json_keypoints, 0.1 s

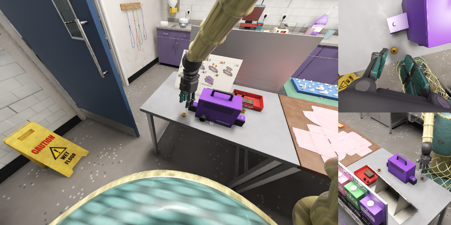R 640 7 929, -1 0 -100, -73 -69 1, 44. Base. Camera 129 15 1364, 68 13 -73, 18 -98 0
{"arm": {"points": [641.5, 7.4, 1049.3, 663.4, 28.8, 929.0, 617.2, -15.0, 929.6]}, "base": [0.0, 0.0, 0.000]}

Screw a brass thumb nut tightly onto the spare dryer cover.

{"arm": {"points": [641.0, 8.3, 1007.5, 662.4, 30.3, 887.2, 617.5, -15.0, 887.9]}}
